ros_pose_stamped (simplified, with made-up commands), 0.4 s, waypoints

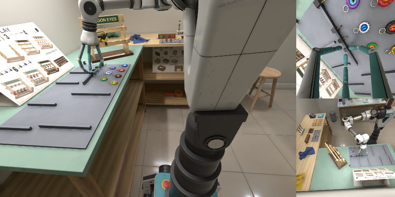R 498 -390 862, 27 -1 -96, -47 87 -14, 28, tips 0 -20 199, 17 10 199, -18 10 199. Base. Camera 118 256 1143, 10 -81 -58, -99 -9 -5
pose: {position: {x: 0.4983, y: -0.3905, z: 0.8616}, orientation: {x: -0.253, y: 0.957, z: -0.038, w: 0.133}}
gripper: {position: 0.0275}
thumb: {thumb_x: 0.0000, thumb_y: -0.0203, thumb_z: 0.1992}
index: {index_x: 0.0170, index_y: 0.0101, index_z: 0.1989}
middle: {middle_x: -0.0176, middle_y: 0.0102, middle_z: 0.1990}
base: {forward: 0.0000, left: 0.0000, turn_left: 0.000}

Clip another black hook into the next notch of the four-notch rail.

pose: {position: {x: 0.5002, y: -0.3907, z: 0.8514}, orientation: {x: -0.253, y: 0.957, z: -0.036, w: 0.136}}
thumb: {thumb_x: 0.0000, thumb_y: -0.0198, thumb_z: 0.1992}
index: {index_x: 0.0167, index_y: 0.0094, index_z: 0.1988}
middle: {middle_x: -0.0174, middle_y: 0.0103, middle_z: 0.1989}
base: {forward: 0.0001, left: 0.0001, turn_left: 0.000}
